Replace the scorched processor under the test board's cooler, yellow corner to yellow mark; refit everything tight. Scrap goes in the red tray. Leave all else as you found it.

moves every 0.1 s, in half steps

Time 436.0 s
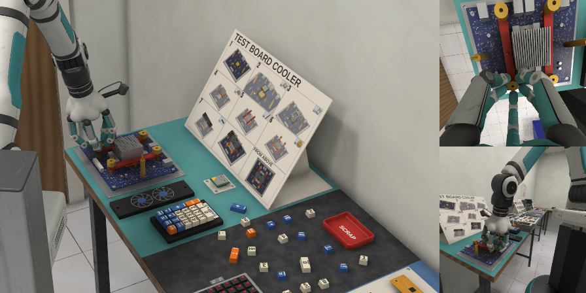C534 R435756634520598504441515421024t500480647i520494647m512516646r490517645l482494645e414621562

R502498498521604504500t500499500i501499500m501501501r499500501l499500501
R500498498521602504500m500501500l499500501
R500498498523602503500t500499500i500500499r498500501
R502498498523604503500l499499501
R502498498521604504500r499501501
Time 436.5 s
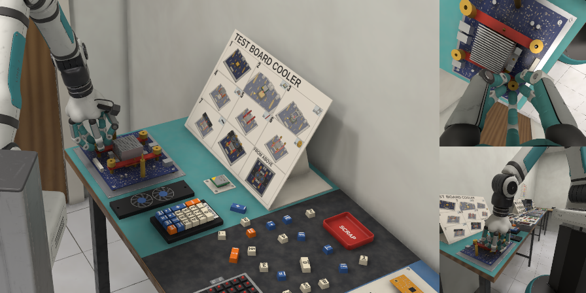C534 R434756634521598504402521496026t500479647i520493647m512517646r488517646l480494646e414621562

R502498498522602506500
R502500498521602504500
R502498498521602504500
R500498500521602504500
R500498500523604503500
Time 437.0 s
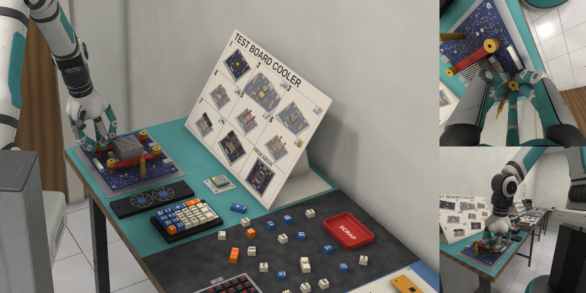C534 R435756634521598504440510579027t500479647i520494646m512517646r487518647l480493647e414621562

R502500498523604503500
R502498498522602506500
R502498498522602506500
R502498498521604504500
R502498498521604504500
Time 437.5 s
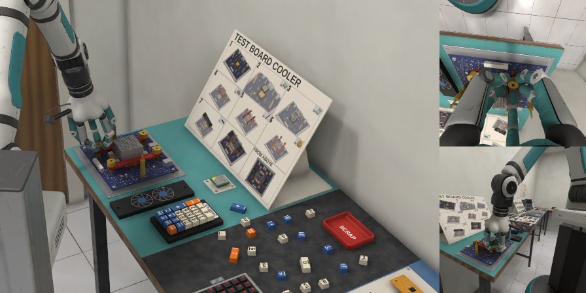C534 R435756634520598504539488591027t500479647i520494646m512517646r487518647l480493647e414621562

R502498498523602503500
R502498498523602503500
R500498498521602504500
R500498500521600504500
R502502498519584504500
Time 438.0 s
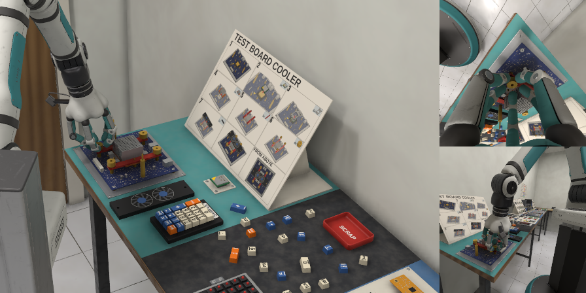C534 R434756634521598504596479520027t500479647i520494646m512517646r487518647l480493647e414621562

R502504498513562503500
R502502498507536503500
hold
hold
hold
R502502498t500503500i497501500m498498500r502497500l503501500
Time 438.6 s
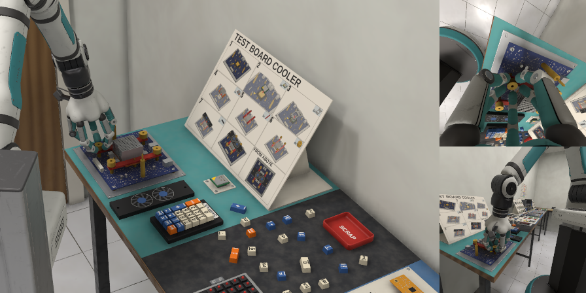C534 R435757634520598504598480498027t500479647i520494646m512517646r487518647l480493647e414621562

R502506498t500505500i496501500m498496500r503496500l505502500
R502504498500498500500t500505500i496501500m498496500r503496500l505502500
Ri495501500m497496500r503495500l505502500
Rt500499500i495502500m497496500r503495500l501500500
R502500498500496498500t500502499i498501499m499499499r501498499l503501498
